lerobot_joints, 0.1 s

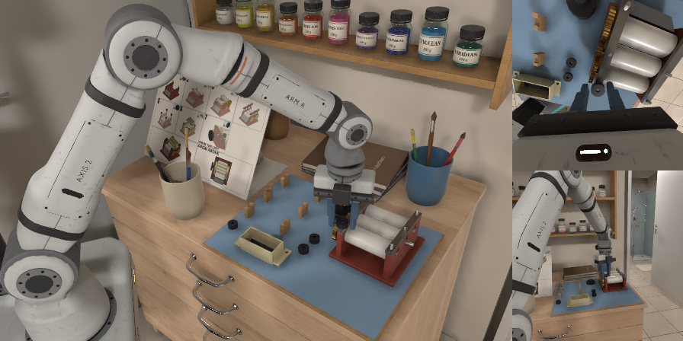R joints -1 31 97 0 52 124, 614 7 113, 0 0 -100, 84 -54 1, 32. Torso joints 356. Camera 295 -613 722, 19 80 -57, 96 -27 -7
{"j1.pos": -0.8, "j2.pos": 30.6, "j3.pos": 96.7, "j4.pos": -0.2, "j5.pos": 52.4, "j6.pos": 123.8, "grip.pos": 29, "t1.pos": 355.7}

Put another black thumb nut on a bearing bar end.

{"j1.pos": -0.8, "j2.pos": 30.0, "j3.pos": 96.7, "j4.pos": -0.2, "j5.pos": 53.0, "j6.pos": 123.8, "grip.pos": 29, "t1.pos": 355.7}
